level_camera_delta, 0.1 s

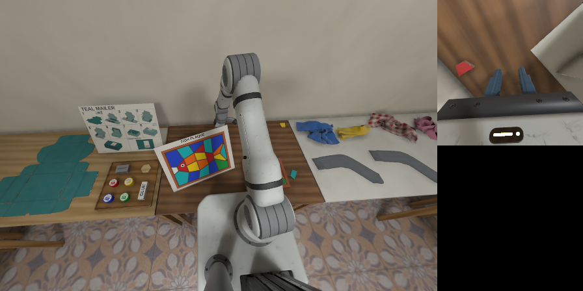R 16 757 614, 0 100 0, -29 0 -96, 31. Base. Camera 820, 0 83 56, 100 0 0

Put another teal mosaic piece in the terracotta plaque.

R433499511501475500500 B500500500
